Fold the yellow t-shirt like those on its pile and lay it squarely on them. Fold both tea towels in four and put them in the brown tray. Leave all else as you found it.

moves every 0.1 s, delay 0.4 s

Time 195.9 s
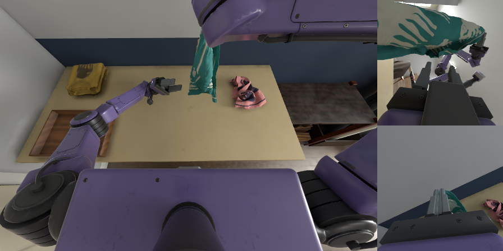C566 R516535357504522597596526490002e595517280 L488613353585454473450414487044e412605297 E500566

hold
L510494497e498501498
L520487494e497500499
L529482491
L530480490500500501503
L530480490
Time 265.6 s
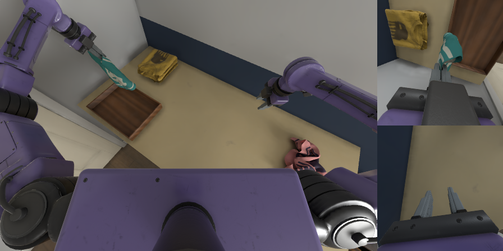C566 R583622333500598520500520402039e634564255 L398604387516596524446529421006e387566291 E500566

L496528495505500497500e487518486
L495531493505500497500e486518484
L494531490504500497500e486514482
L492530488504500497500
L491529486504500497500
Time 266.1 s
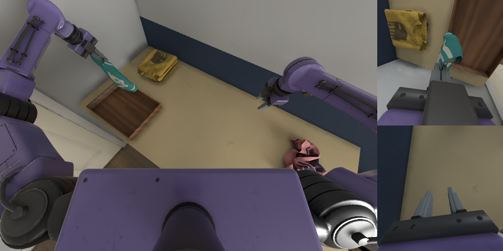C566 R583622333500598520500520402039e634564255 L397611386519594527447533422006e384570288 E500566

L489528484503500498500
L489528484
L489527483501500499500
L489527483
L488526483500500500500
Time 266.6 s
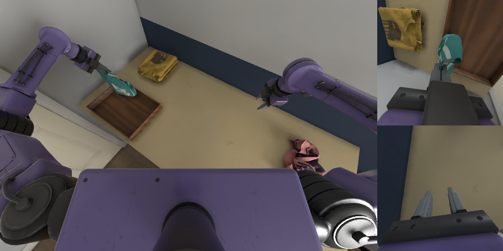C566 R583623333500598520500520402039e634564255 L394624381522592533448540424006e378575279 E500566

L488526482
L487525481499500501500
L488525480
L487523480498500501500
L487523480498500501500
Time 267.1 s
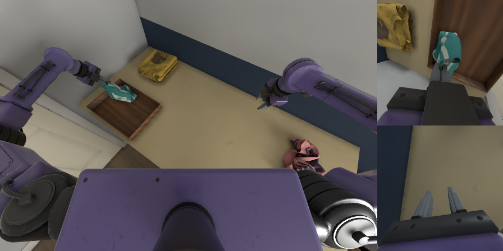C566 R583623333500598520500520402039e634564255 L389636374523591534449540424006e375577272 E500566

L486523480498500501500
L486523479498500502500
L485522479497500502500
L486522479497500502500
L486522478496500502500
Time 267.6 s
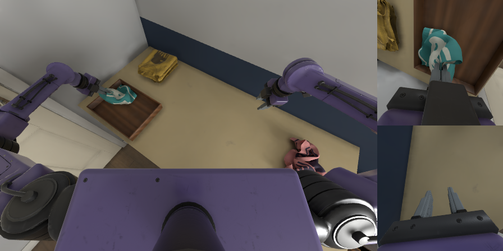C566 R583623333500598520500520402039e634564255 L383646365521593531448538424006e372578266 E500566

L486520479497500502500
L487518480497500502500
L489515484497500502500
L493511488
L494507492
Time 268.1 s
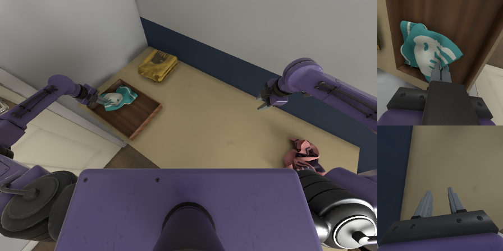C566 R583623333500598520500520402039e634564255 L377656356519594527447533422006e371578262 E500566

L496504495
L498502497
hold
hold
hold
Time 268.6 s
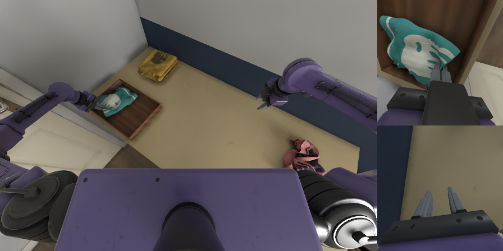C566 R583623333500598520500520402039e634564255 L374661351517595525446530421006e370578259 E500566

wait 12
L499501496497500502500
L497502493495500504500e500503500
L496504489493500505500
L495504489494500505505
L497502493496500503500
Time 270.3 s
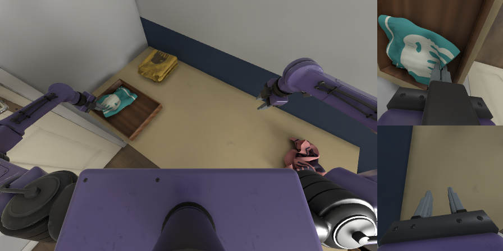C566 R583623333500598520500520402039e634564255 L374661350517596524446529421006e370578259 E500566

L499501497498500501516
L501500501499500500500
hold
L501495502
L501490501
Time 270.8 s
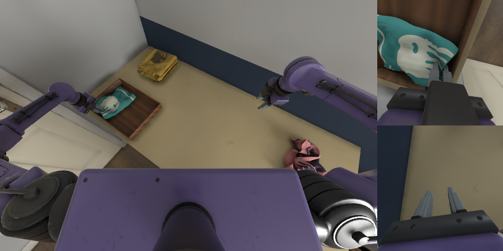C566 R583622333500598520500520402039e634564255 L372661347511598517445520419022e370577259 E500566

L501486500
L500485498500500500504
L497484494
L497480490500499500506
L502472490499496501500
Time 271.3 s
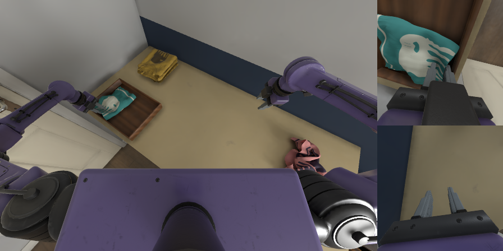C566 R583622333500598520500520402039e634564255 L373659347511598516445520419022e370577259 E500566

L511462494497492501504
L518456498496489502500
L520456500496488502500
L514469501
L507484501
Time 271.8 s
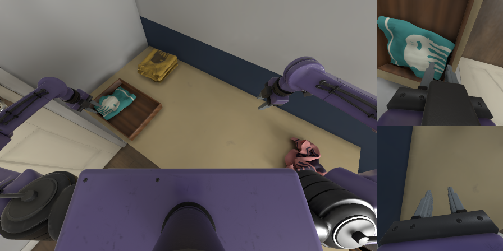C566 R583622333500598520500520402039e634564255 L372650344510598516447519418034e369574255 E500566

L502497500499499500500
hold
hold
L519495501500495500500
L539489502501491500503
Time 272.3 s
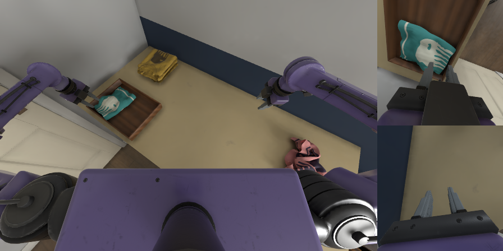C566 R583622333500598520500520402039e634564256 L378637344506599514457515411034e368572254 E500566

L555485502501487499500
L558484502502486499500
L558485502501485499500
Re501500500 L558486502501486500500e505504518
L557488501501486500500e506505521
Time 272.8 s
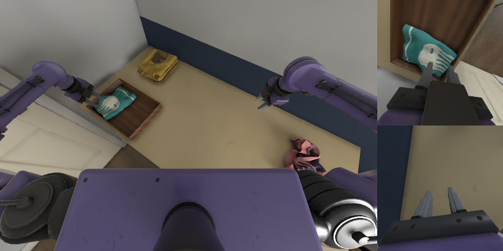C566 R583622333500598520500520402039e634564255 L386635345505599514463515408037e369571255 E500566

L558489500501486500503e508507524
L558490499502485499500e510504527
L558490498502486499500
L558492496502487499500
L558494495501489500500
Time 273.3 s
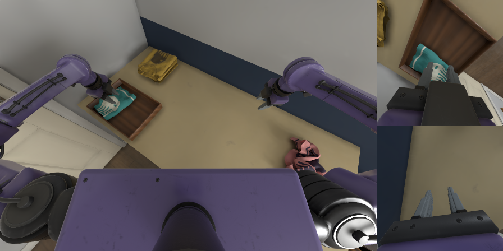C566 R583622333500598520500520402039e634564255 L411629346502598518483518403037e370572261 E500566

L558495494501491500500
L558497493501492500500e522502536
L557499492501492500503e525503536
L557500491501492500500e529502537
L557501490501493500500e531499536
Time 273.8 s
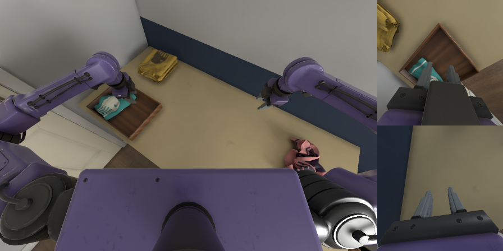C566 R583622333500598520500520402039e634564256 L438625344499598521504521402040e377573277 E500566

L558502489501493500500e535499536
L558503488501493500500e538497535
L558504488501493500500e543498534
L558504487501493500500e547496532
L558505487501492500500e548494529
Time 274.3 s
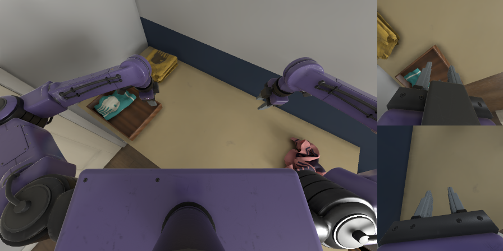C566 R583622333500598520500520402039e634565255 L461626341496598522513522403043e386574290 E500566

L558505486502492500500e551494526
L554506487502493500500e550497521
L538504490
L520502495
hold
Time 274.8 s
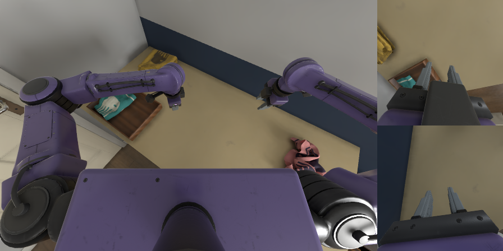C566 R583622333500598520500520402039e634564255 L486627336494597523524524406043e405573304 E500566

L499499500500500499500
hold
hold
B500500496
B500500488
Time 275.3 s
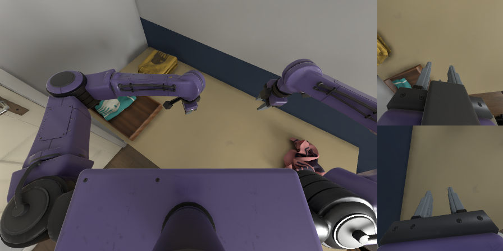C566 R583624333500598520500520402039e634565256 L498630333492597524529525408043e419572310 E500566

B500500477
R501500499 L501500499 B501500467
B501500457
L502500500 B501500449
B501500441
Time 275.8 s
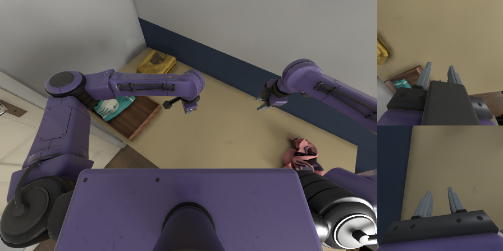C566 R583623333500598520500520402039e634565256 L498630333493597524529525408043e418572309 E500566

B501500435
R500499499 B501500429
B502500423
R501500499500501500500 L501500499 B502500418
B502500415
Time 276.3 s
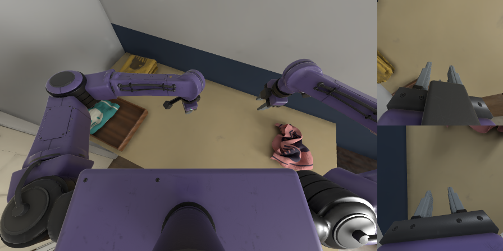C566 R583624333500598520500520402039e634565255 L498630333493597524529525408043e419572310 E500566

B501500413
B502500411
R500499499 B502500411
B502500412
B501500414
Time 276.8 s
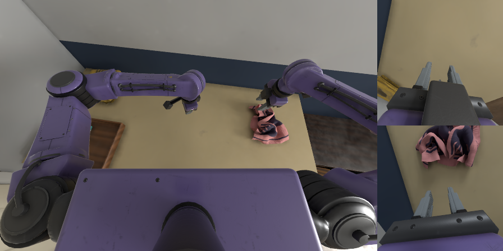C566 R584624333500598520500520402039e634565255 L498630333493597524529525408043e419572310 E500566

B501500417
B501500421
B502500427
R499500500 B502500433
B501500440
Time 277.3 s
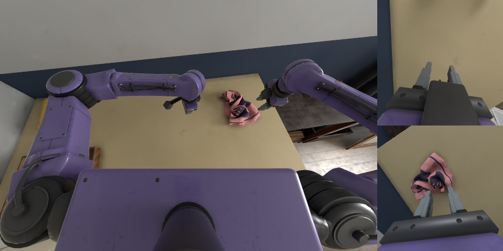C566 R584624333500598520500520402039e634565255 L498630333493597524529525408043e419572310 E500566

B501500447
R499499500 B501500456
R499499500 B501500465
L498500501 B500500475
R498500501 B500500484
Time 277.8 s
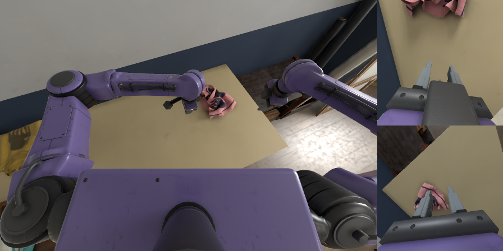C566 R584624333500598520500520402039e633565257 L498630333493597524529525408043e418572308 E500566

R498500501500499500500 L498500500
hold
hold
hold
hold
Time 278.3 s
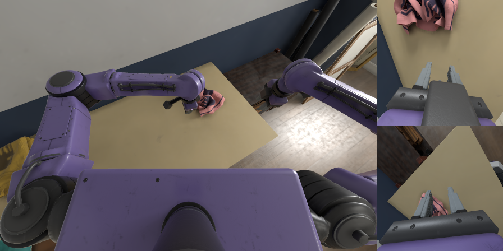C566 R583623333500598520500520402039e634565256 L498630333493597524529525408043e419572310 E500566

R497501500500501500504 L499501501500500499503
R484506501500507502500 L495504510500499496500
R468512501501514503500 L490508520501497493500
R455517502501519504500 L485512528501496490500
R450518502501521504504 L484513531501496489503e475521488
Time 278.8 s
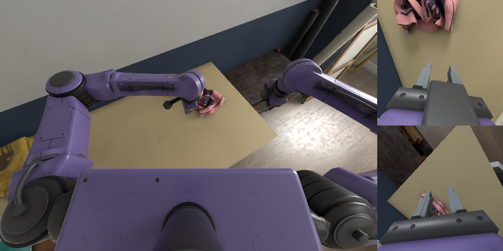C566 R583624333500598520500520402039e634565256 L498630333493597524529525408045e419572310 E500566

R450518503501522505500 L484513531501496489500e476522487
R451518502501522505500 L485513531502495489500
R452519502502522506500 L486513530502495489500
R452519502502521506505e470490543 L485512530502495489504
R452518502502521506500e467494542 L485512530502496489500
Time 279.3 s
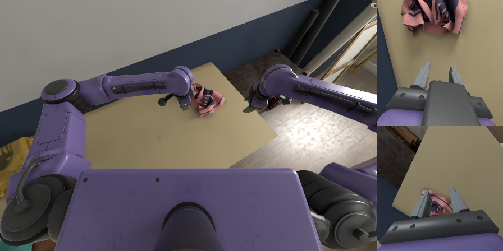C566 R566630334500598521474520405047e629558269 L493634343505597524536521409049e410579306 E500566

R451518502501521505500e464495542 L484512531502496489500
R451518503501521505500e462496540 L485512531501496488500
R451518502501521505504e459499538 L485512531501496488503
R452518502502522506500e456503535 L485511531502496488500
R454517502502521505500e457504531 L485511529502496490500
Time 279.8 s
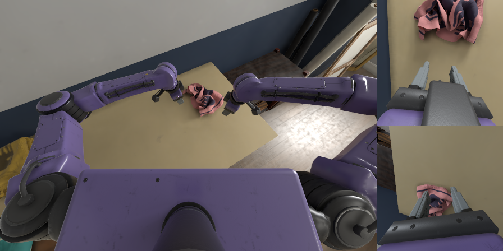C566 R548637335500597523447519417052e619553285 L487639355517595527545517412053e404584302 E500566

R467512502501514504500 L490507520501497493500
hold
R496501500500502501500
L501500499
hold
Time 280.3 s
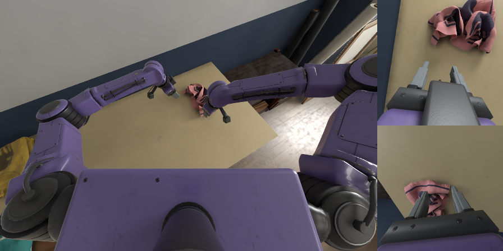C566 R526646336501597525422516440056e598553303 L480644369531590530553510416056e400590297 E500566

hold
R504500496501500501500 L502504502505502504497
R509501491502499502496 L506507503509505509500
R514502486503499503500 L510509504512507513500
R516502484504499503500 L511509504513508514495e514505507
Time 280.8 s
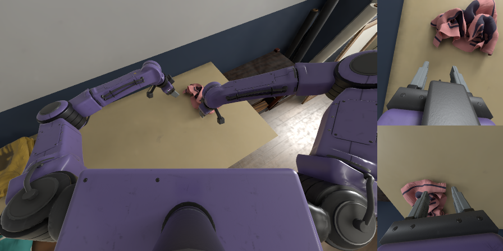C566 R525646336500597525420515441056e596553304 L480645370532590531553510416056e400590298 E500566

R515502484504500502500 L510510505513508515500e514506506
R514502485503500502496 L509511505513508514497e514508505
R512501486503499502500 L508510505513507514500
R512501486503499502500 L508509505514507514497
R509501490 L510509504514508514500
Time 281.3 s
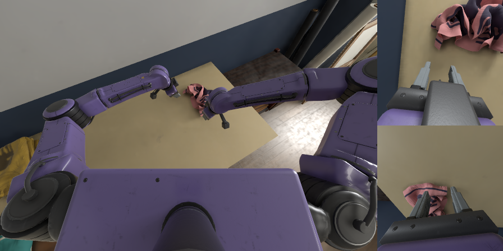C566 R529647331497596528420515441052e601554300 L483648371522589541543529415048e403591299 E500566

L510508504514508514497
L510509505513508514500
R500500500500500500500 L509509505513507514497
L510509505513507514500
L510510505513507513496
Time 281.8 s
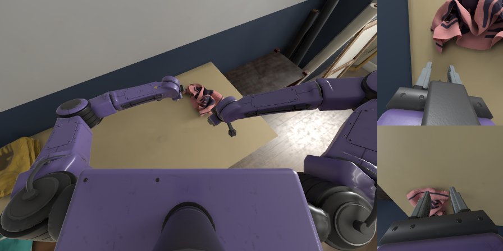C566 R534647326494594532421515441048e610555295 L487653374508581558523555419039e410594302 E500566

L512520510514505510500e521515501
L512528515514503505500e524520499
L509526513511501502500
hold
hold
